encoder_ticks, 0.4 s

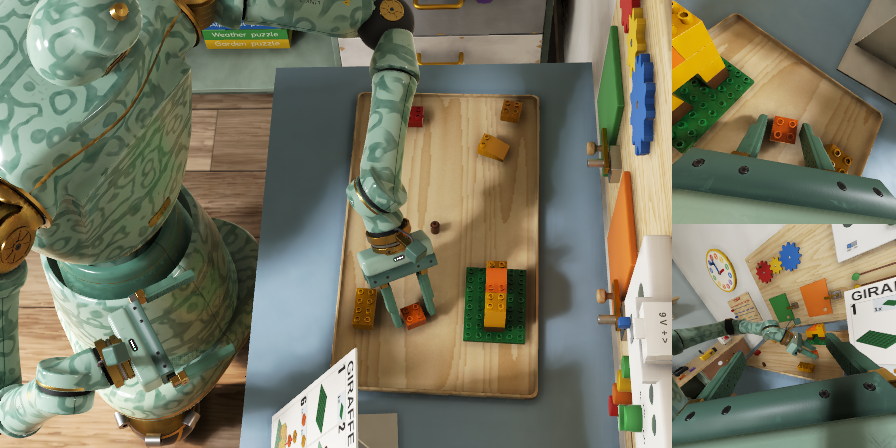R joints 18 31 20 142 -106 77 -38, 443 -178 978, 48 88 -7, 86 -48 -17, 110. L joints 89 33 -91 100 -147 57 26, 626 52 741, 50 -40 -77, -62 -79 0, 46. Torso joints 165. Base. Camera 1046 -554 2356, -33 37 -87, 84 53 -10
2250,2395,2273,3665,841,2930,1613,110,3061,2425,1008,3183,371,2691,2346,46,165,0,0,2048

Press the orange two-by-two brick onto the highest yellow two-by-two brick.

2250,2395,2273,3665,841,2930,1613,110,3061,2425,1008,3184,370,2693,2347,0,165,0,0,2048
